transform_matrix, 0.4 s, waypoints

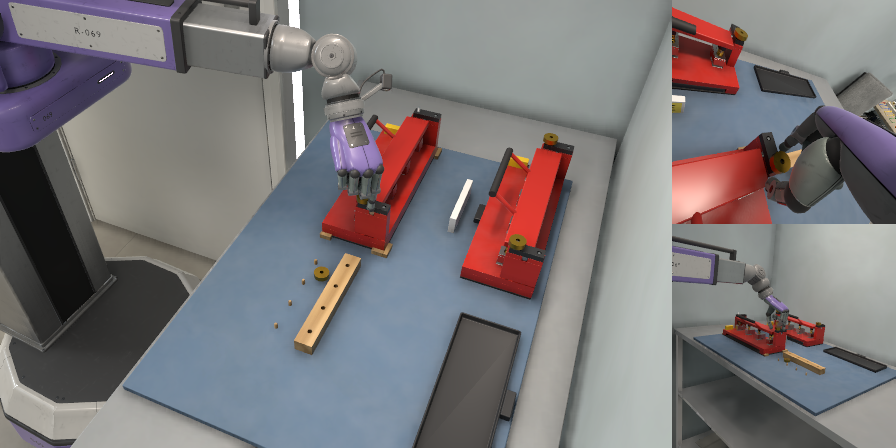R 709 99 125, -1 0 -100, 73 -68 -1, 17, tips 14 22 122, 17 74 123, 6 34 79, -8 29 69, -18 31 62. Base. Camera 1026 -629 820, -33 64 -69, 89 46 0
matrix: 0.681 0.732 -0.015 0.709 0.733 -0.681 0.004 0.099 -0.007 -0.014 -1.000 0.125; gripper: 0.017; thumb: 0.014 0.022 0.122; index: 0.017 0.074 0.123; middle: 0.006 0.034 0.079; ring: -0.008 0.029 0.069; little: -0.018 0.031 0.062
base: 0.000 0.000 0.000

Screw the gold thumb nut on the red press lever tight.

matrix: -0.177 0.984 -0.005 0.708 0.984 0.177 0.004 0.096 0.004 -0.004 -1.000 0.126; thumb: 0.015 0.022 0.122; index: 0.016 0.073 0.123; middle: 0.006 0.036 0.086; ring: -0.008 0.030 0.076; little: -0.018 0.032 0.068
base: 0.000 0.000 -0.002
